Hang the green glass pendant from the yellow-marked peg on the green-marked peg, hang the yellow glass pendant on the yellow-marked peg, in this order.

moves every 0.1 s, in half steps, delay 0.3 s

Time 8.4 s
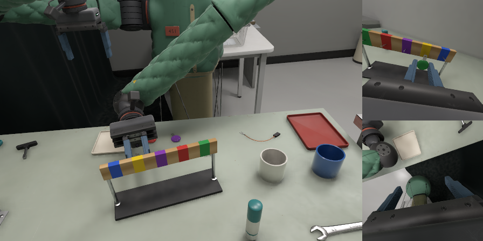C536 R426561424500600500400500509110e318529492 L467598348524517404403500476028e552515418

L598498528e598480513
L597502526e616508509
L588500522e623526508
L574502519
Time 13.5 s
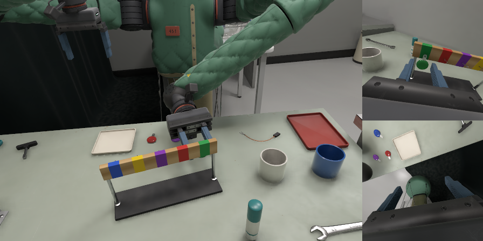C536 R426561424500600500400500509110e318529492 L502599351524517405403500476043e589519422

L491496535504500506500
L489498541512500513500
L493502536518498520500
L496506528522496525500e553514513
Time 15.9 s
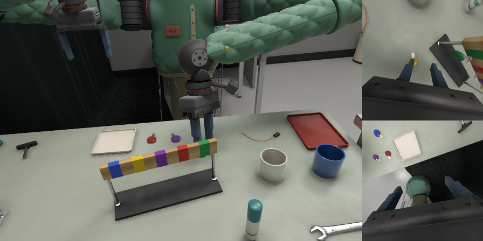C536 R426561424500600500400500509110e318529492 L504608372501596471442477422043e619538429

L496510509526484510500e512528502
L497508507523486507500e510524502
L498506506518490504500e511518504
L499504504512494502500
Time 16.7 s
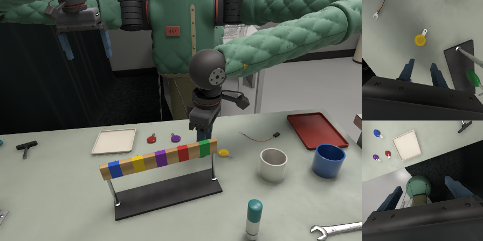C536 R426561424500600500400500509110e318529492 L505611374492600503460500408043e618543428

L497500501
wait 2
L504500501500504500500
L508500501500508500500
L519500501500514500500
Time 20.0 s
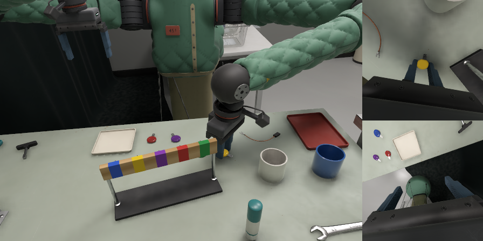C536 R426561424500600500400500509110e318529492 L517619373494600505435500424028e627548432

L476456491473510492500
L466470487467512490500
L461482485466514489500
L457490484466514489500
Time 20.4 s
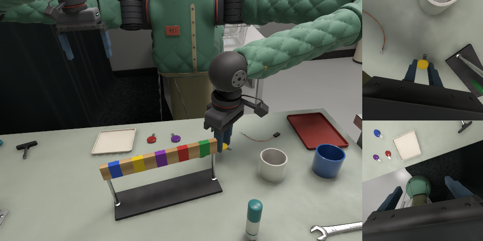C536 R426561424500600500400500509110e318529492 L515611372496600496433494426028e625542432

L454492485464514487500
L454492485465512485500e473482488
L454494485465512485500e473484488
L456492486467512486500e468484488
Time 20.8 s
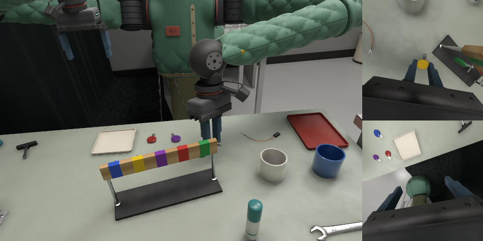C536 R426561424500600500400500509110e318529492 L507607369502596472425483436028e618538429

L456492486468512484500
L454490487466512483500
L456490488467510481500
L456490488468510482500
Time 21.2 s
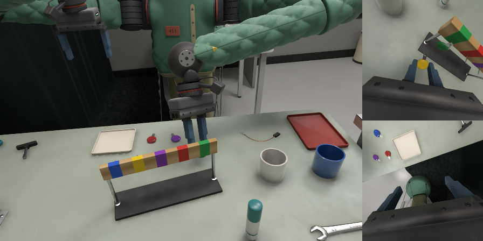C536 R426561424500600500400500509110e318529492 L499606366508587451418478447028e611534426

L456490488468510482500
L456490488467508479500
L456488488467506479500
L453488489468506477500
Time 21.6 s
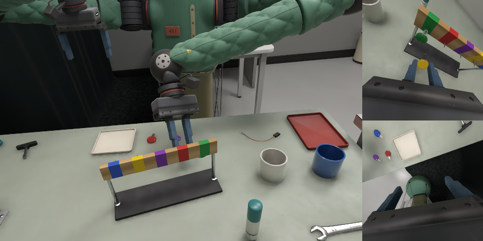C536 R426561424500600500400500509110e318529492 L489603362514569429411478461028e595529421

L453488489468506477500
L455488490468506477500e437484491
L455488490468504477500
L455486490468504477500
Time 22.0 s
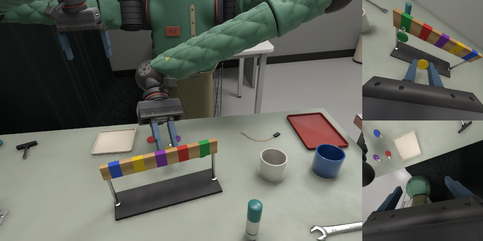C536 R426561424500600500400500509110e318529492 L479601359519548414406485470028e579526417

L460490487472502479500
L467492481475502480500
L476498472481500487500
L487502467490500492500
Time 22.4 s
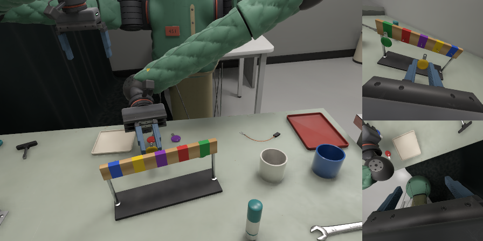C536 R426561424500600500400500509110e318529492 L471598357522526406403493475028e566523416

L495502474495500496500
L497502484
L498502493
hold
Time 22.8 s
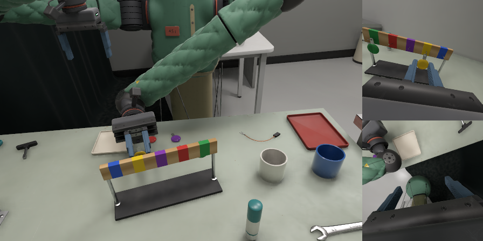C536 R426561424500600500400500509110e318529491 L466597351524511404403500476028e556524416

L499500502
hold
hold
hold
hold
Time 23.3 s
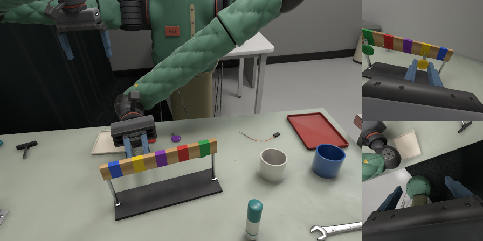C536 R426561424500600500400500509110e318529492 L466598348524510403403500476028e555524415

L497500501
L498500499
L500502496
L500502496
L499500497
L499500497
hold
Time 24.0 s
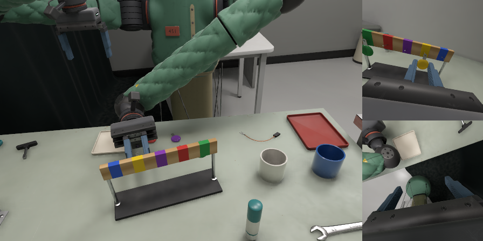C536 R426561424500600500400500509110e318529492 L466598347524510403403500476028e555524415

L501502498
L500500496
L500502494e513498500
L500502494
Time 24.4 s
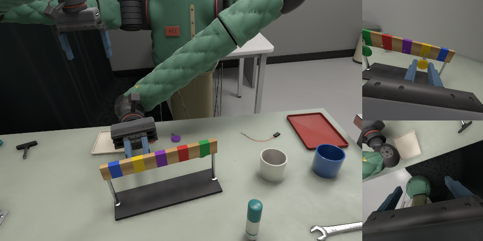C536 R426561424500600500400500509110e318529492 L467598346524510403403500476028e556525415

L500502494
L501502492
L500502494
hold
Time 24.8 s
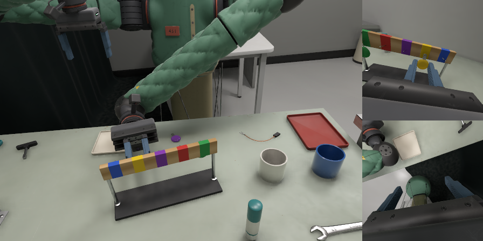C536 R426561424500600500400500509110e318529492 L467598345524510403403500476028e555524415

hold
hold
L499502502500500500515
hold
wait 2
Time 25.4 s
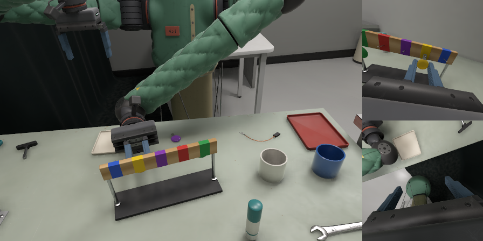C536 R426561424500600500400500509110e318529492 L467599343524510403403500476028e556525415

L497500503
hold
L496498509
L495496519
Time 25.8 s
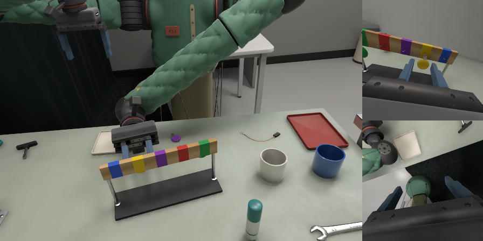C536 R426561424500600500400500509110e318529492 L467599343524510403403500476043e556525415

L488492538
L481490561
L479488573
L482488570e499488504
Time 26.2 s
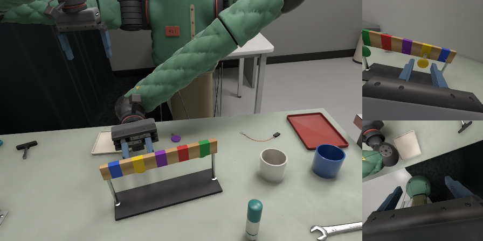C536 R426561424500600500400500509110e318529492 L466598347524510403403500476043e555524415

L487492553
L489494536
L495498519
L496500509
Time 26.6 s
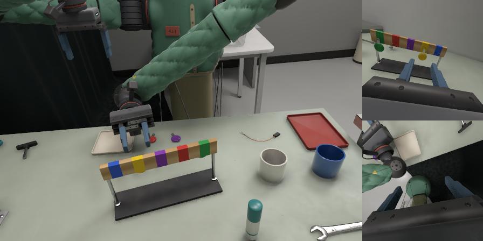C536 R426561424500600500400500509110e318529492 L463596360523510403403500476043e553522416

L497500503
hold
hold
hold
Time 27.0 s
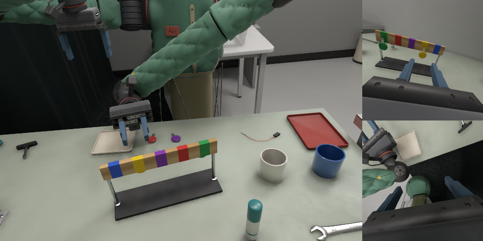C536 R426561424500600500400500509110e318529491 L462595364524510403403500476043e552521416

hold
hold
hold
hold
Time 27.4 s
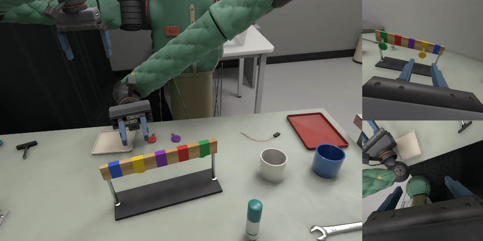C536 R426561424500600500400500509110e318529492 L462595364524510403403500476043e552521416

hold
hold
hold
hold
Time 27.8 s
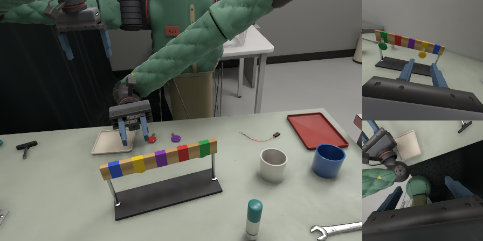C536 R426561424500600500400500509110e318529492 L462595364524510403403500476043e552521416

done
